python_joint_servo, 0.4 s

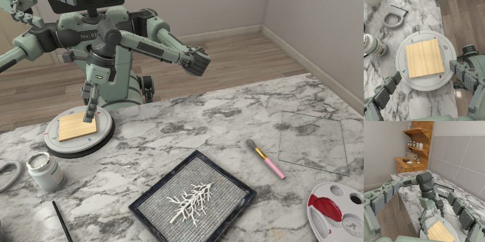R joints 80 43 -19 131 -94 75 38, 427 -43 335, 56 81 -19, 81 -58 -9, 116. L joints 82 23 -53 99 -89 94 -12, 529 -49 83, 8 -50 -86, -100 -9 -4, 116. Torso joints 143. Camera 1149 115 549, -71 15 -68, 25 97 -4
right.servo_j([1.401, 0.748, -0.340, 2.292, -1.644, 1.306, 0.662])
right.gripper.move(0.116)
left.servo_j([1.424, 0.399, -0.931, 1.726, -1.555, 1.642, -0.202])
left.gripper.move(0.116)
torso.move(0.143)

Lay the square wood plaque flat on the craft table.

right.servo_j([1.400, 0.747, -0.339, 2.292, -1.643, 1.305, 0.660])
left.servo_j([1.477, 0.248, -1.014, 1.567, -1.583, 1.672, -0.195])
